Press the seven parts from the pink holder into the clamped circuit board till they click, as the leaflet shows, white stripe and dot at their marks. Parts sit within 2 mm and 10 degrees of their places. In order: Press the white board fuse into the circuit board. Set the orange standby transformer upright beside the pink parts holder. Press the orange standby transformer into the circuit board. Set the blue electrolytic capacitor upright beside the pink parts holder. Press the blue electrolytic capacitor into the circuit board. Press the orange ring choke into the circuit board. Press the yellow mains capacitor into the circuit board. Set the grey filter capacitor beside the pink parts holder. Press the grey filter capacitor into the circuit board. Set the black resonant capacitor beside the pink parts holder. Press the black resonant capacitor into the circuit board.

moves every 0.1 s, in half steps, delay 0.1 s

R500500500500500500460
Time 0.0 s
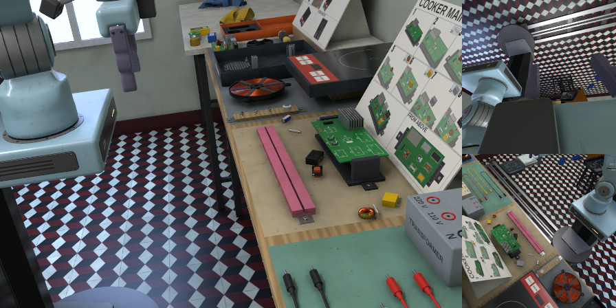C526 R460546409500600500511500401072e407454455

R505506509500502500460
R514514522500506500460
R526526540500508500463
R537538557500512500500
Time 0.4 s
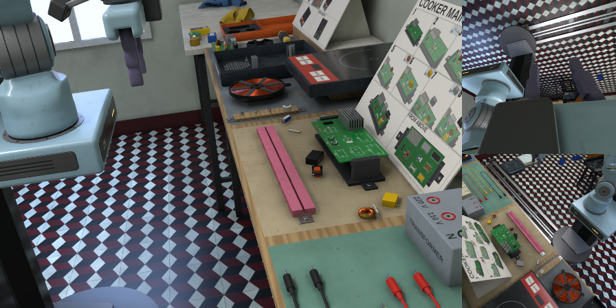C526 R463548412500600500508500400036e408454455

R545548572500516500500
R551554583500518500500
R556558588500520500500
R556560590500520500500
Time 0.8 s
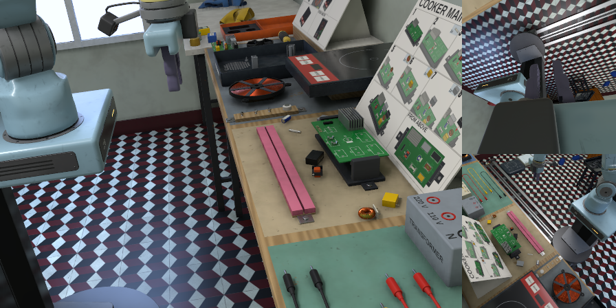C526 R473558428500600500496500400020e415455456

R556560590500520500500
R556560590500520500500
R558560590500520500500
R558560590500522500500
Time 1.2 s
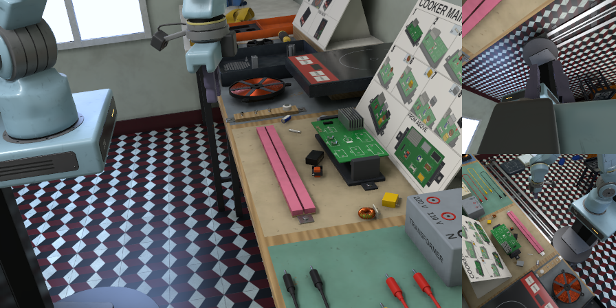C526 R486572447500600500481500402020e430460458

R556560590500522498500
R557560592500520498500
R557560592500520500500
R558560590500520500500
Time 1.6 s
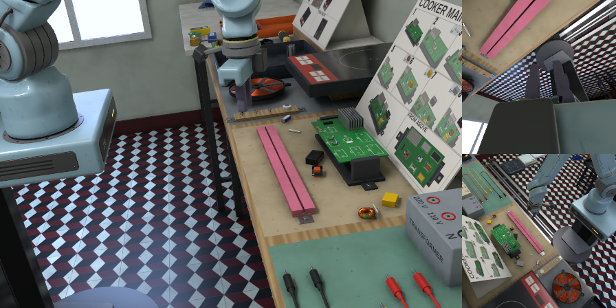C526 R499585467500600500466500406020e447468466

R556560590500520500500
R556558588500520500500
R556558588500520498500
R556560590502520498500e556562558
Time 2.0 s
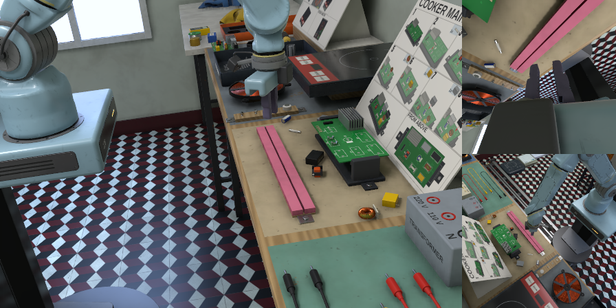C526 R512598486499600500452499412020e463479478

R551556581502518500500e548562551
R543548568500516500500e538556549
R532542552500512500500
R519536529500506500500
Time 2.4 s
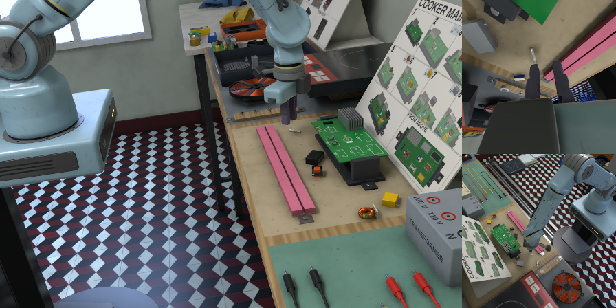C526 R523609503500600500441500419020e474492491

R508524511500504498500
R503510504
hold
R500500498
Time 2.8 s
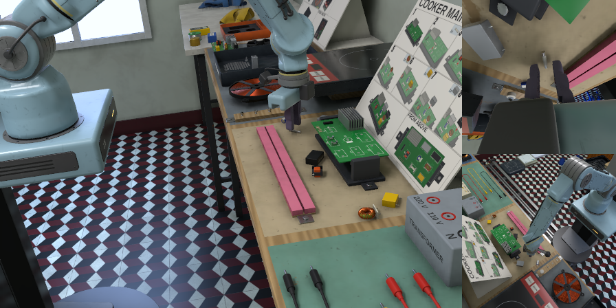C526 R524614505500600500439500421020e477497494

hold
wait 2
R499508496
R501514492
R498516490
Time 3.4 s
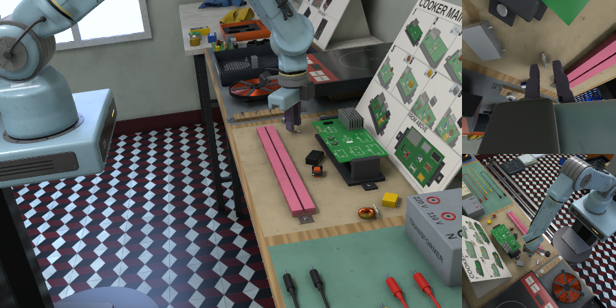C526 R524614505500600500439500421020e477498494

R497512492
R495506497
hold
hold
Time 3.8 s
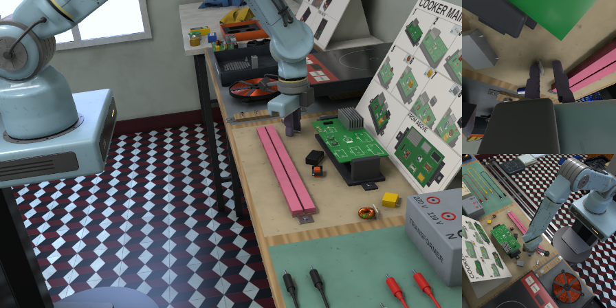C526 R524617503500600500439500421020e478499493

R500500500500500500480
hold
hold
hold
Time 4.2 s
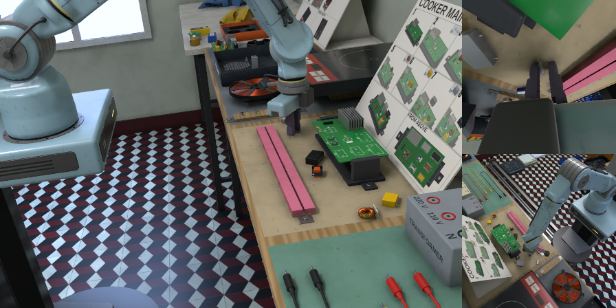C526 R524617503500600500439500421008e478499493

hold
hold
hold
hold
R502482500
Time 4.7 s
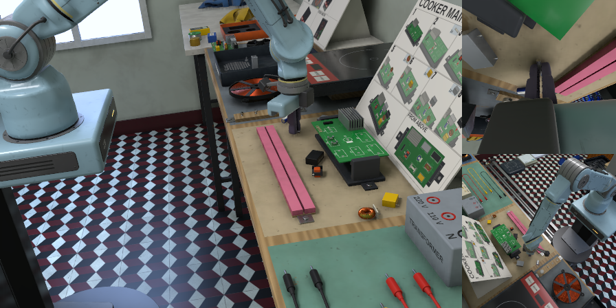C526 R524617503500600500439500421004e478499493

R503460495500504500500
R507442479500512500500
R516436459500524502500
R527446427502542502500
